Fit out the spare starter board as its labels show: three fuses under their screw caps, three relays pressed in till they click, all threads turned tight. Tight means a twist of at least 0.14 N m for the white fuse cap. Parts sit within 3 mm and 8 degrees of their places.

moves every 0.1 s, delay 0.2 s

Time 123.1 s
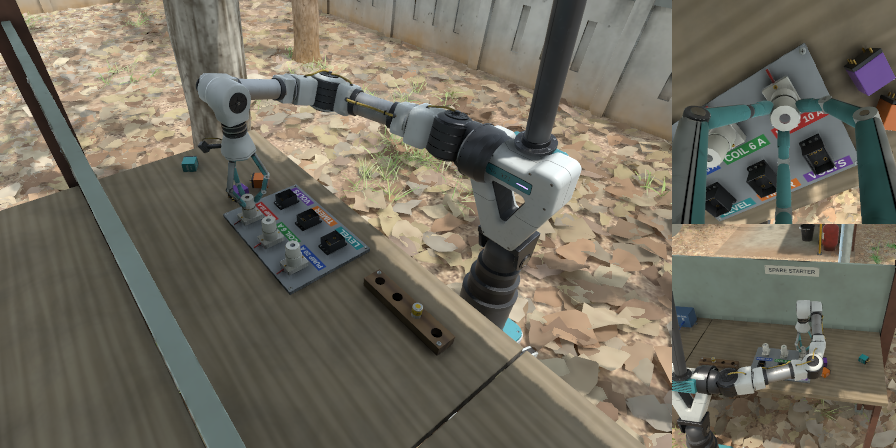C541 R440673476501600501539498592029t500480699i519510699m482510699e494624542

R503498501500569500500
R503498501500569500500
R503498501500569500500
R503498500500569500500e502499503
R503498500500569500500
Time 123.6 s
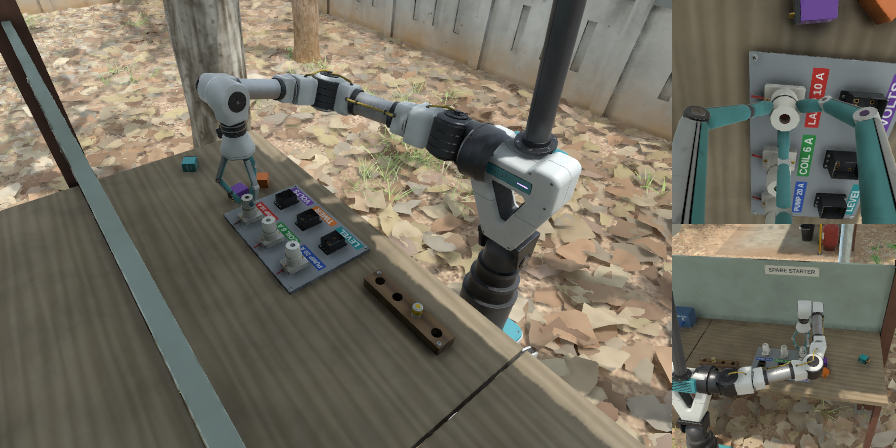C541 R440673476502600499599499511029t500480699i519511699m482510699e495624542

R503498500500569500500
R503498500500569499500
R503498499500564500500
R503498499500555500500
R503498499500540500500m528487489
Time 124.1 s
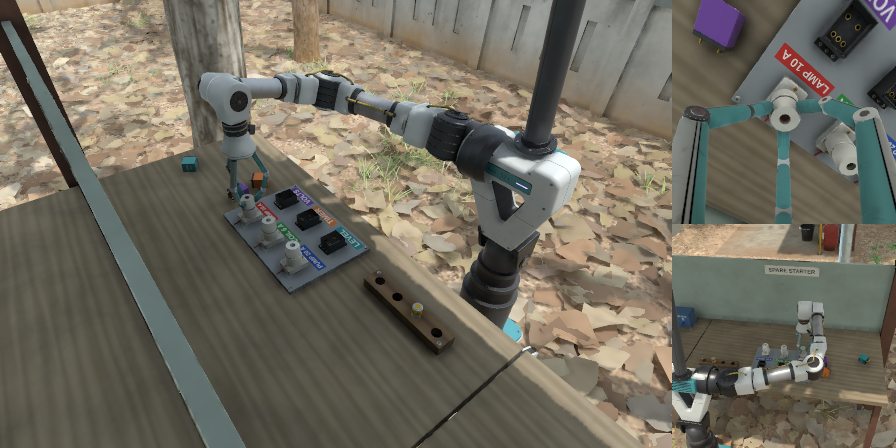C541 R440673476500600498565499424029t500480699i518511699m481510699e496624543

R503498499500524500500
hold
hold
hold
hold
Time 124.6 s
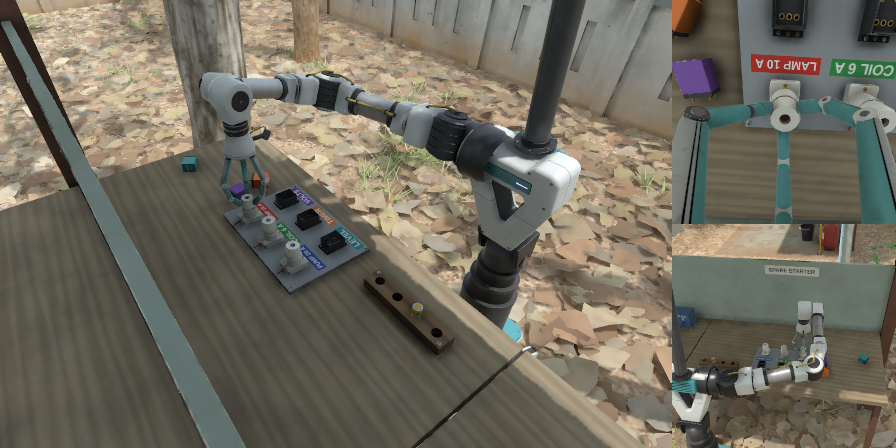C541 R440673476500600498517498401029t500480699i518511699m481510699e496624543

Rt500514496i479490493m521491493
Rt500505499i493497498m507497498
R502497499t500499500i501500500m499500500
R502497499500498500500t500499500i501501500m499501500
R502497499500487500500t500499500i501501500m499501500
R502498499500474500500t500498500i502501500m499501500
R502498499500457500500t500495500i505503500m496503500e500498500
R501499499500444500500t500494500i504502500
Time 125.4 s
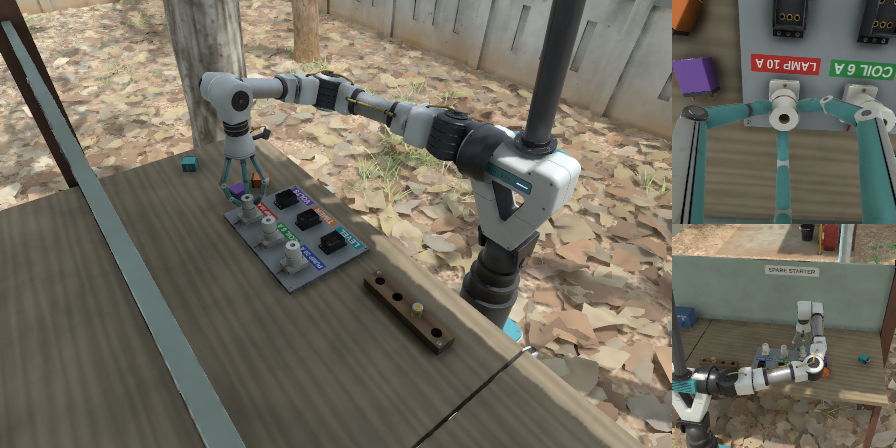C541 R440673476500600498522498403034t500477699i520512700m478511700e496624543

R501498500500436500500
R501499500500433500500i501500500
R502498500500431500500m500501500
R502499499500431500500
R502499499500431500500
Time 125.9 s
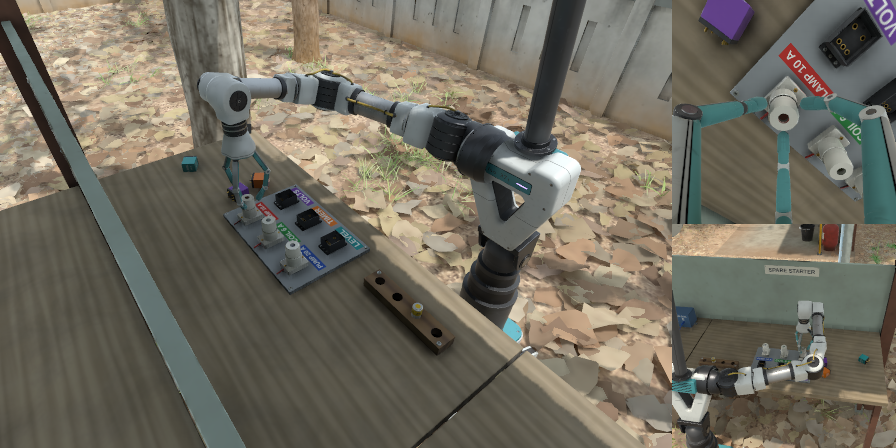C541 R440673476501600499580498440045t500471699i524514700m475514700e495624543

R502499499500431500500e499498498
R501498500500431501500
R501498500500431501500
R502499500500431500500
R501500499500431500500
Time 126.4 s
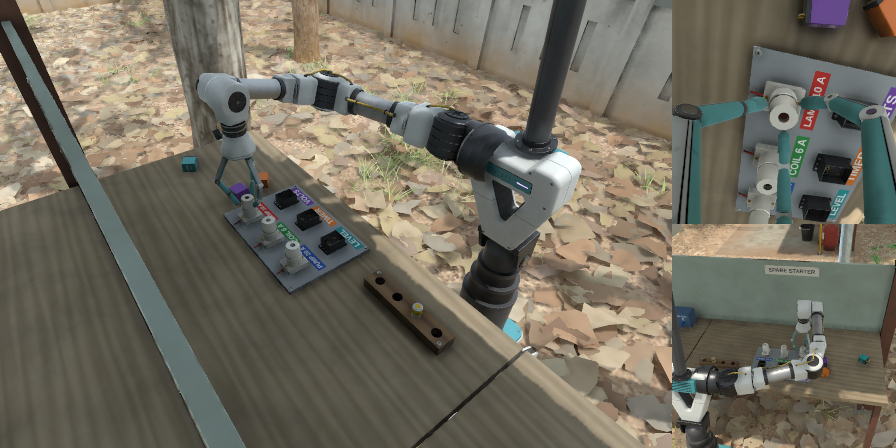C541 R440673476502600500591498541045t500471699i525514700m475514700e495624542

R502499499500431500500
R502498500500431500500
R502498500500431500500e500499500
R502498500500431500500
R502498500500431500500
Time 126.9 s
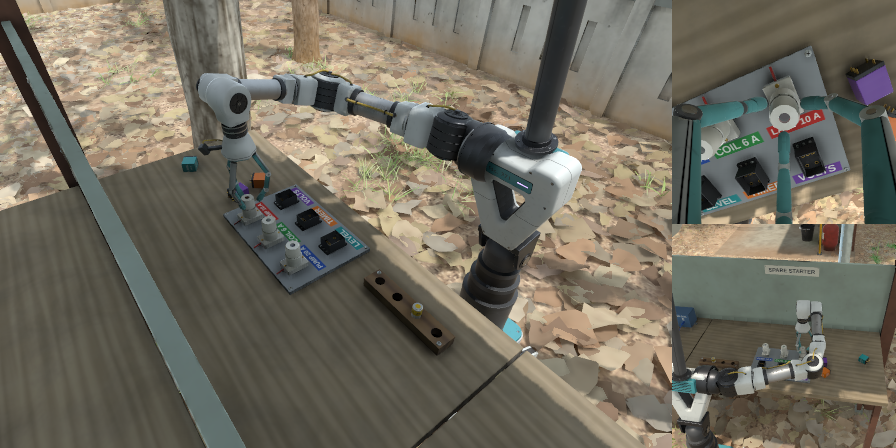C541 R440673476501600502518498598045t500471699i525514700m475514700e494624541

R502498500500431500500
R501499500500431500500
R501499500500432500500
R502499500500440500500
R502498500500451500500e502499503
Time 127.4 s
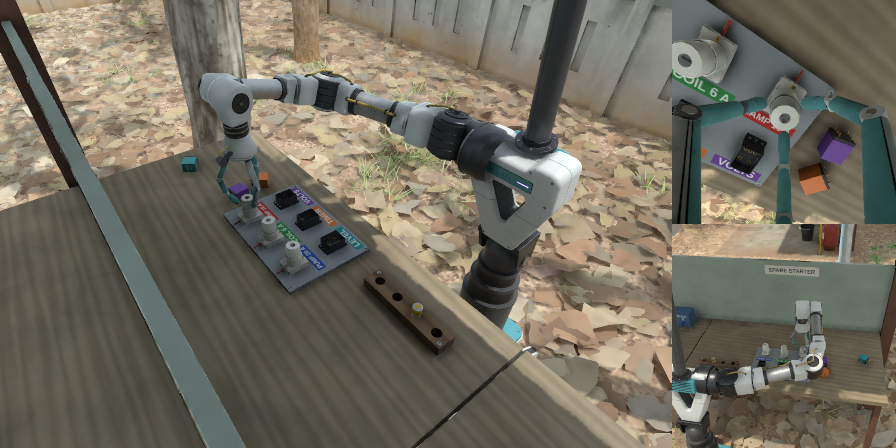C541 R440673476499600502429498570045t500471699i525514700m475514700e495624542

R502498499500468500500
hold
hold
hold
R501499500
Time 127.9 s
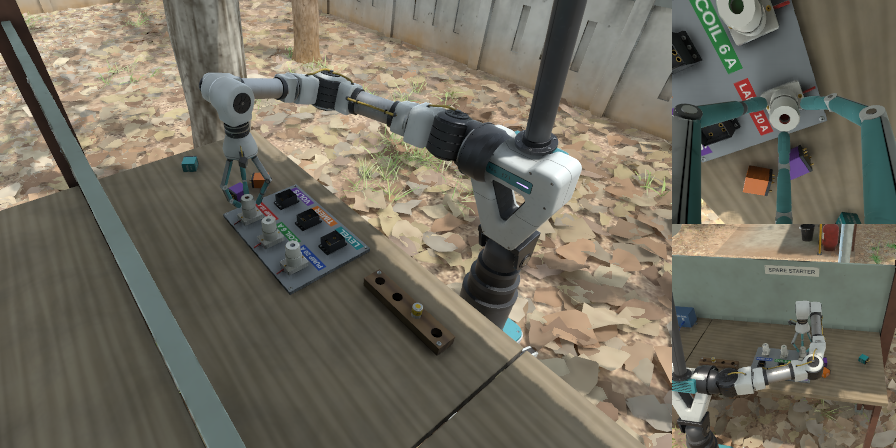C541 R440673476498600501403498523045t500471699i525514700m475514700e495624543

hold
Rt500505500i495497500m504497500
hold
Rt500505500m504497500
Rt500504500i495497500m505498500
Rt500504500m505498500
Rt500504500i499500500m501500500
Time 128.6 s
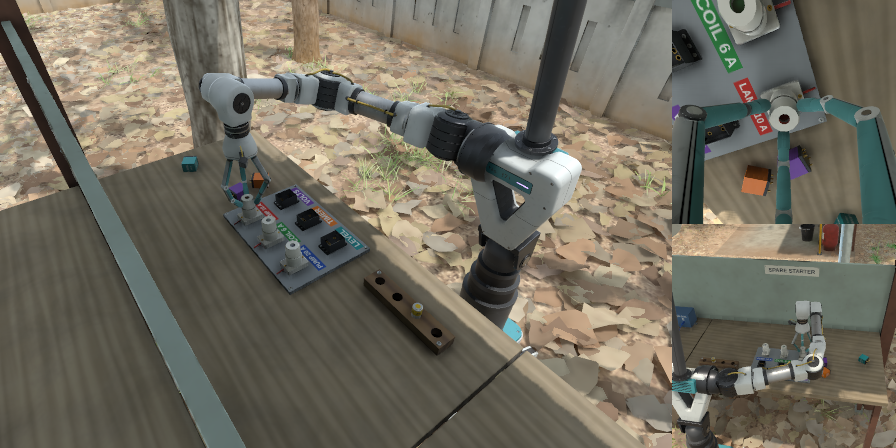C541 R440673476499600501403498523034t500477699i520512700m479511700e495624543

Rt500504499i493496498m507496498
Rt500512496i483490494m517491494
Rt500519493i473485489m526485489
Rt500520493i472485488m527485489
R502498500500506500500
R502498500500518500500t500518494
R502498500500535500500
R501498500500550500500
R501498500500561500500
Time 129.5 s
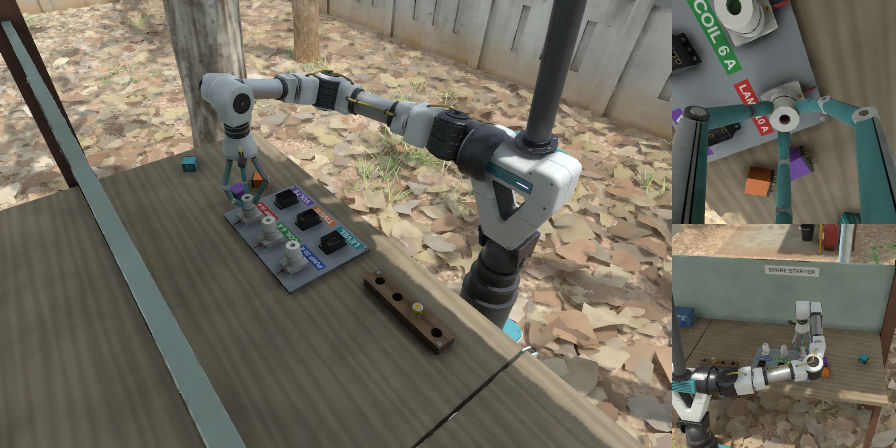C541 R440673476499600501404498529029t500480699i519510699m482510699e495624543

R501498500500566500500
R501498500500569500500e498498497
R501498500500569500500
R502498500500570501500
R502498500500570501500
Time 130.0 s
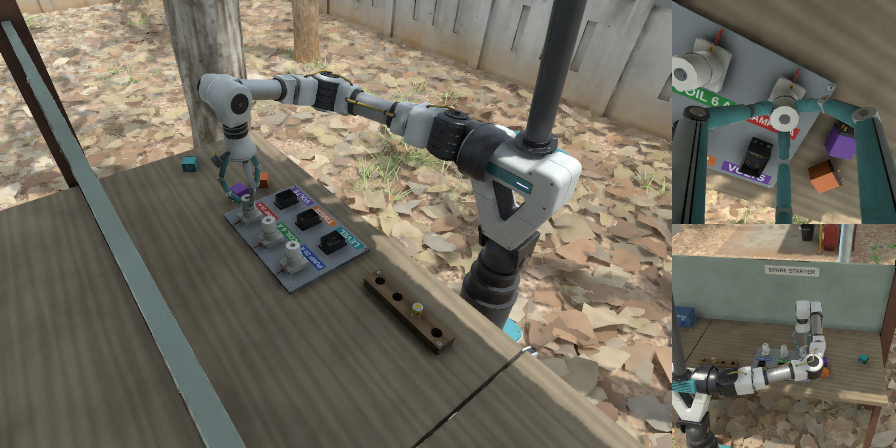C541 R440673476500600502446499584029t500480699i519510699m482510699e495624542

R502498500500570500500i472487489
R502498500500569500500
R502498500500569500500
R502498500500569500500e499499499
R502498500500570500500
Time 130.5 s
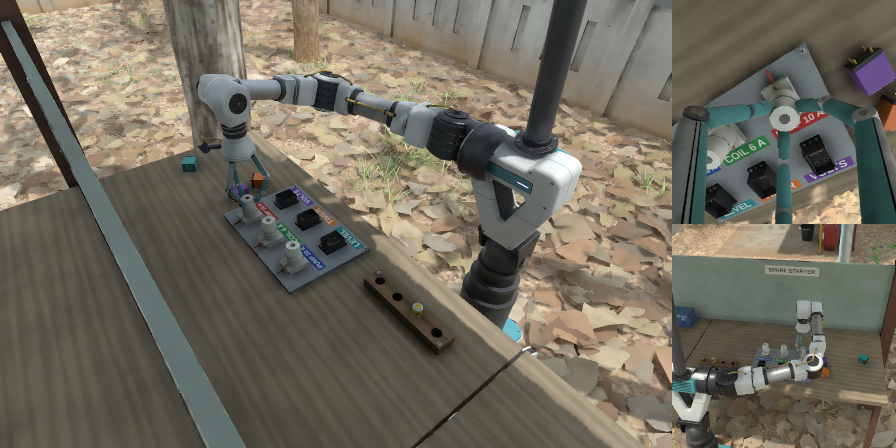C541 R440673476501600501548498588029t500480699i519510699m482510699e495624542

R502498500500570500500i471488489
R502498500500570500500
R502498500500569500500
R503498500500569500500e501499502
R503498500500569500500
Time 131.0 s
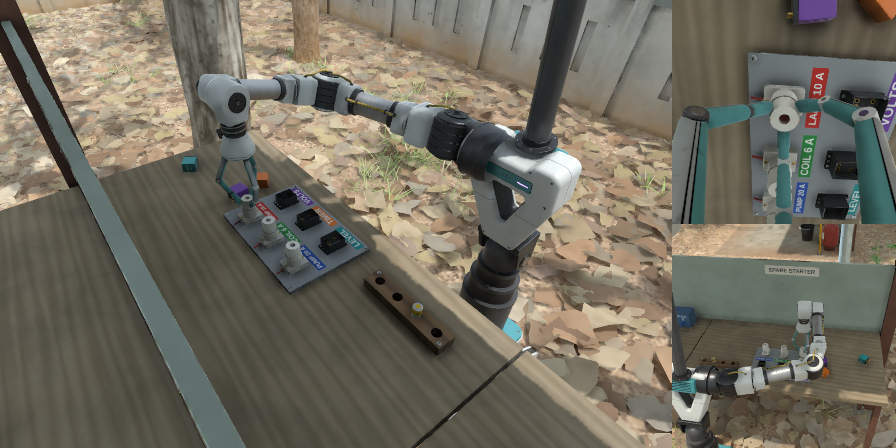C541 R440674476502600500600498509029t500480699i518510699m481510699e495624542

R503498500500566500500
R502498499500561500500
R502498499500553500500
R503498499500544500500
R503498500500536500500i469492489m523483490
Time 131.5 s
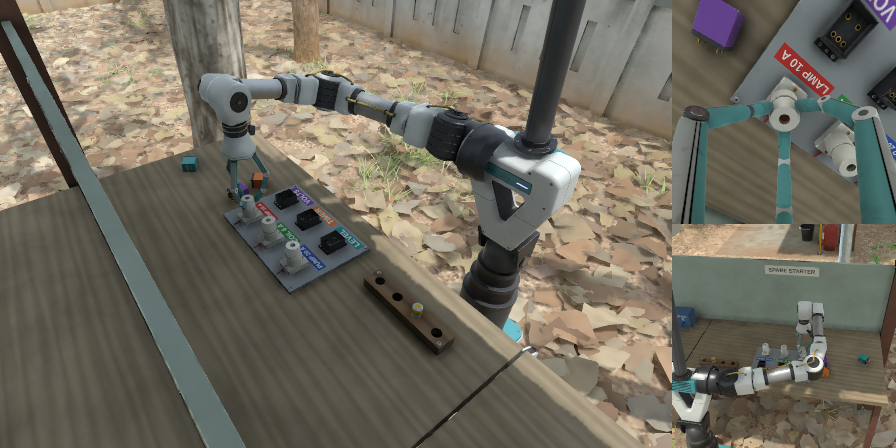C541 R440674476501600498566498425029t500480699i519509699m482511699e496624543

R503498500500529500500i468494489m522482490
R503498499500521500500i467496489m521480490
R503498499500513500500i465498489m519477490
Ri466499489m519475489
Ri467501489m519473489
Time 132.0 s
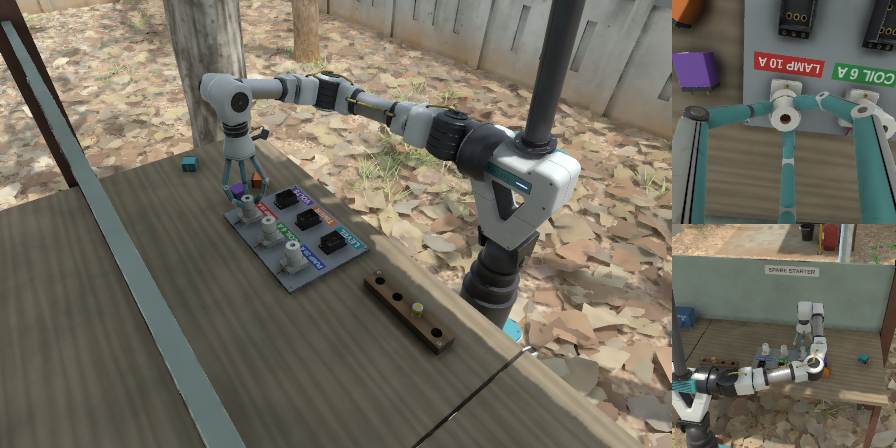C541 R440674476500600498525498403029t500480699i521505699m486515699e496624544

Ri466503489m519472489
hold
Rt500514496i476496492m518484492
Rt500505499i491500498m505493498
Rt500499500i501499500m499500500
Ri501501500m498500500
R501496499t500499500i501502500m498500500
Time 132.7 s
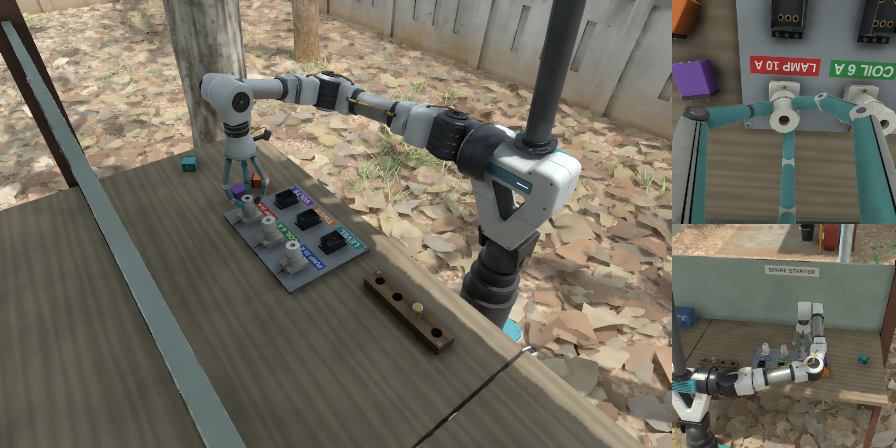C541 R440674476500600498517498402030t500480699i520504699m484517699e496625544

R502486499500499500500t500499500i501503500m498501500
R503474499500496501500t500495500i505506500m495502500
R507462500500486503500t500493500i504507500m494500500
R512456501501476505500t500495500i502506500m495498500e501488500
R516453502501467506500m497497500e504488504
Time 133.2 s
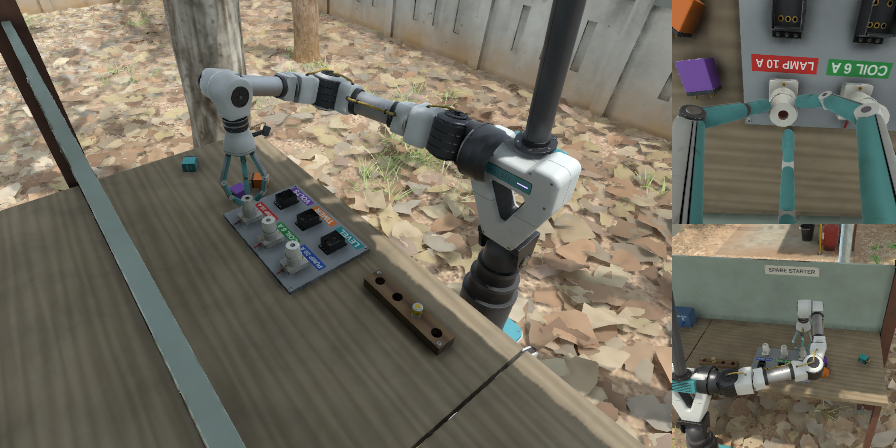C541 R440669476499600498520498402041t500474699i525509699m479518700e495624543

R519453502502462507500i499502500
R521457502503459507500
R521461502504457508500
R520467502505459507500
R518474502505462507500
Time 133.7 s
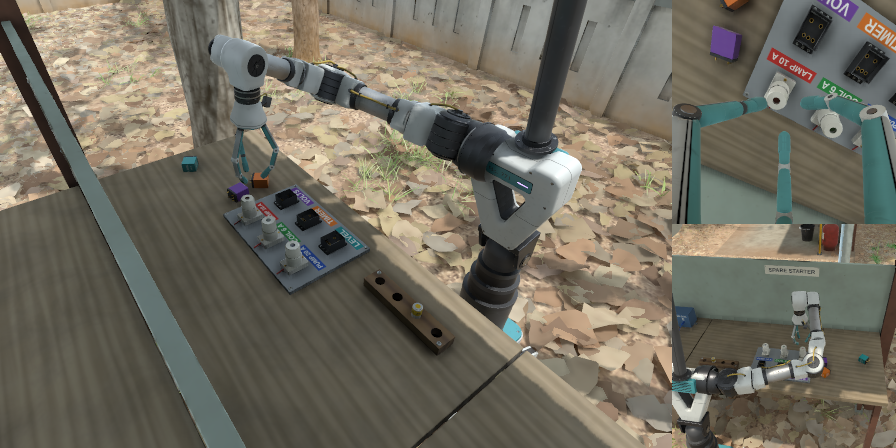C541 R446651477491600498563504422045t500471699i525514700m475515700e497619544

R514484502504470505500
R509493501503477504500
R506497501502486502500
hold
hold
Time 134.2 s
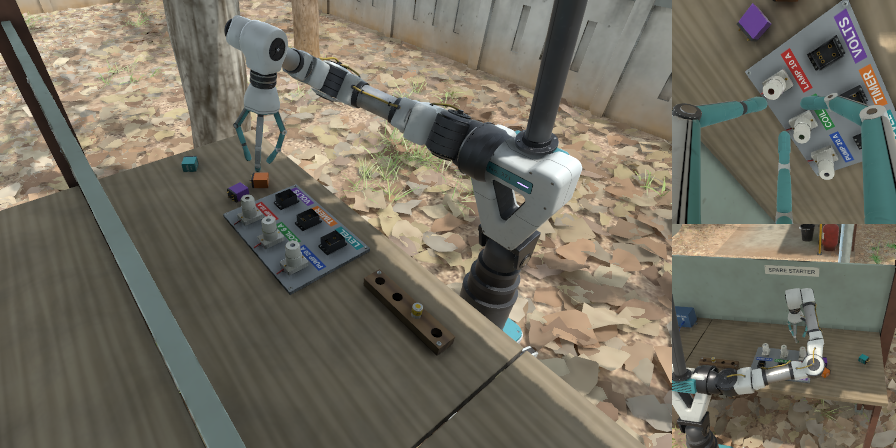C541 R451644478484599497590514458045t500471699i525514700m475515700e498618546

hold
hold
B500498500
B500490500
R501499500 B500478500
B499466499
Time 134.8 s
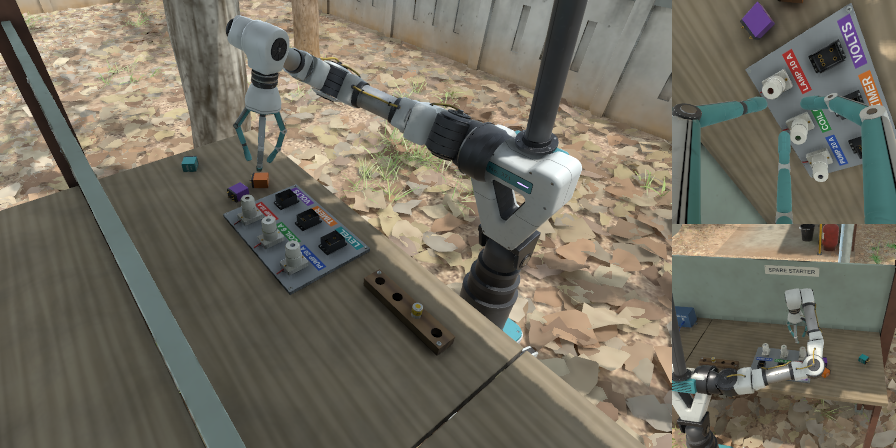C541 R451644478484599498591514462045t500471699i525514700m475515700e499618547

B499456499
B499448499
Re501497499 B499443499
B499441499
B499441499
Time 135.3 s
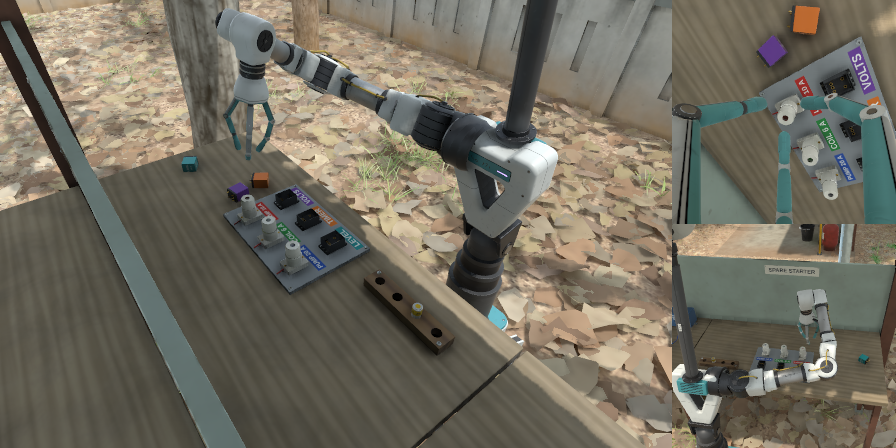C541 R442643491483599498591514462045t500471699i525514700m475515700e488619563

B498443498
B498447498
B499453499
B500461499
B500471499
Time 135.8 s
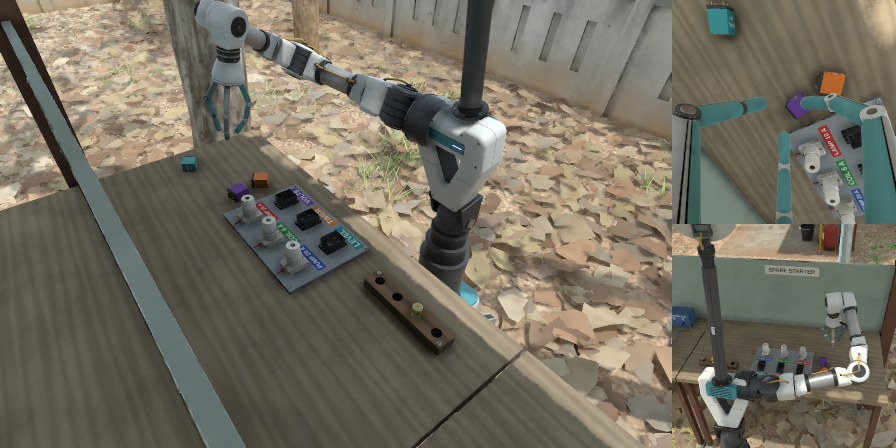C541 R422644521484599497591514461045t500471699i525514700m475515700e470618589

B500482500
hold
hold
hold
hold
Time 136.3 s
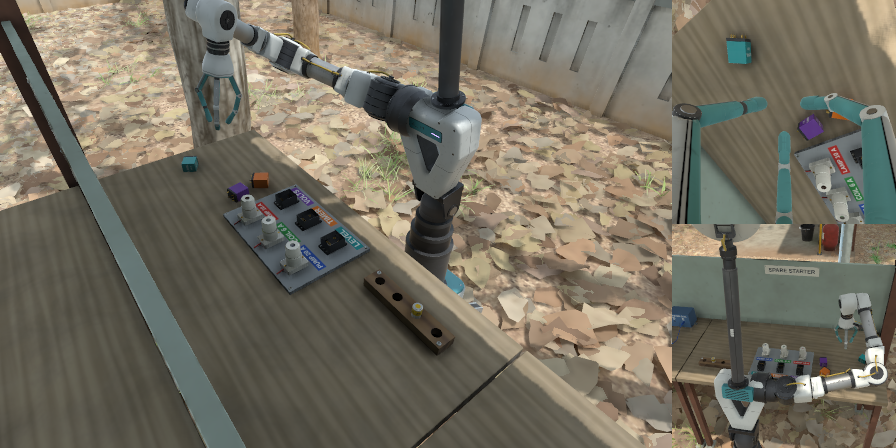C541 R413644532484599497591514461045t500471699i525514700m475515700e462617599

hold
R499501503500499500500t500499501i501501500m499500500 B500500500
R497502502502494500500t500493501i506504500m494503500
R495503500504488499500t500493500m494503500
R490507500506479499500
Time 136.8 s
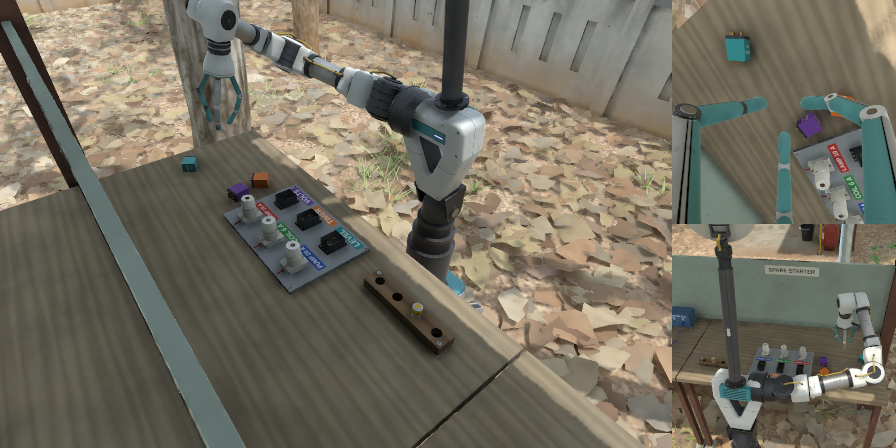C541 R414644530484599498591514461046t500470699i525514700m475515700e462618599

R485511501508472498500i502501500m498501500
R480514502510466497500
R477517502511462496500
R475519503511460496500e491498488
R474520504510459495500
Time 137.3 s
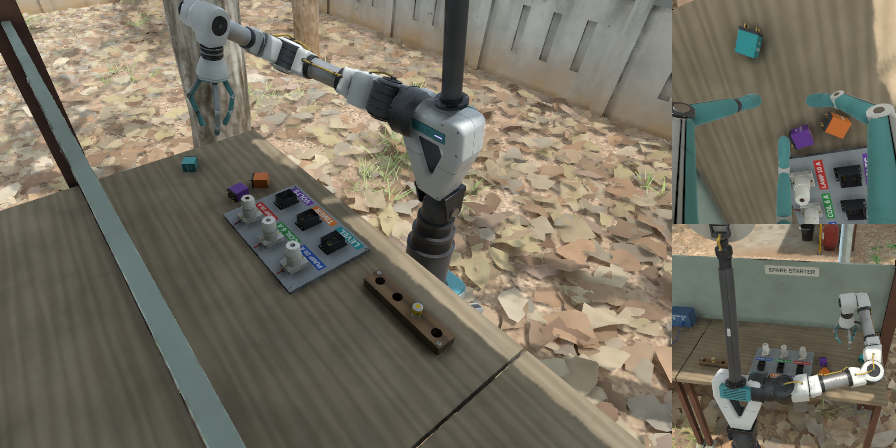C541 R410647531485599501598515485060t500463699i531518700m469518700e461618596

R473520504510458495500
R473521504510458494500
R473522503510458493500
R473522503510458492500
R473522504509458492500
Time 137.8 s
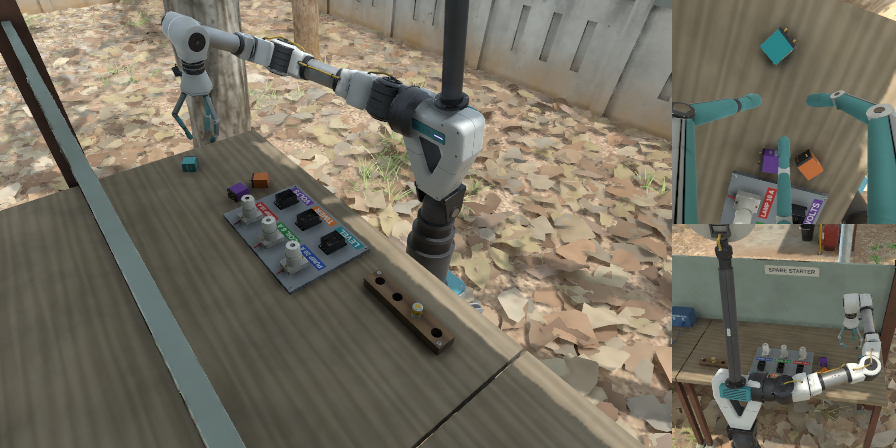C541 R400655533490599509591506542060t500463699i531518700m469518700e457617591

R474522504508458491500
R475523505508458490500
R476523504508459490500
R479523504507460490500
R482523504506463490500e492500482
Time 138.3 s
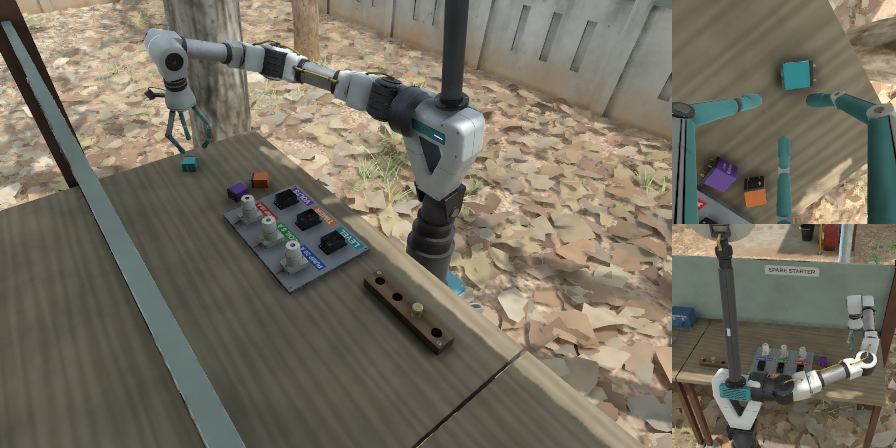C541 R387665535495598518547487587060t500463699i531518700m469518700e453618583

R487522505505469491500e494501486
R492520505504477493500e495504490
R496514503502486496500e497505494
R499507502501493498500
hold
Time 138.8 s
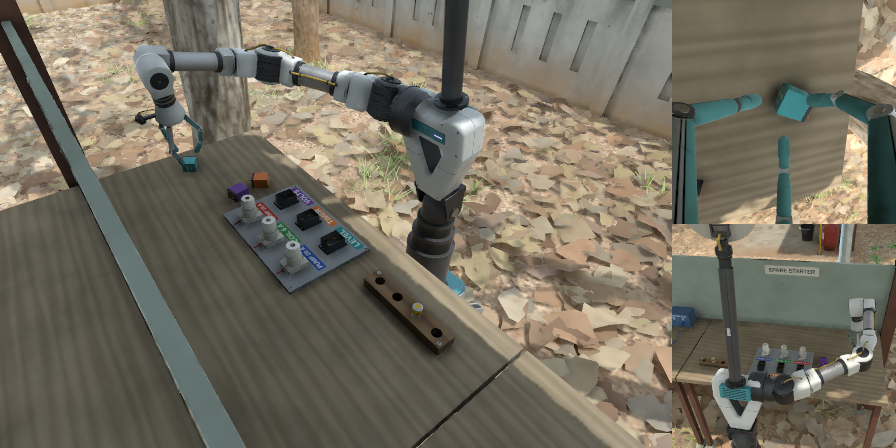C541 R380675537498597525498475597060t500463699i531518700m469518700e450618576

hold
hold
hold
R502503500500500501500
R503509500
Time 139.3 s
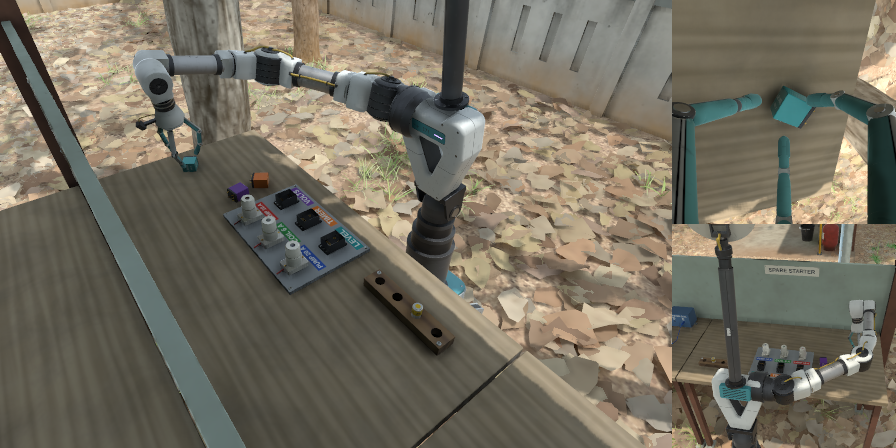C541 R379678537498597526492474596060t500463699i531518700m469518700e449619576

R503514501
R503515502
R502516503
R502515504
R501513504
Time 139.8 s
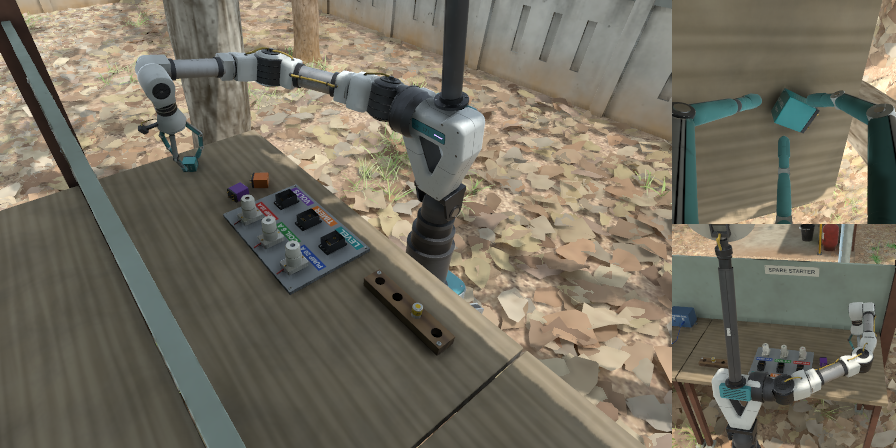C541 R380681538498597526492474596060t500463699i531518700m469518700e450620577

R501509503
hold
hold
R502499500
hold
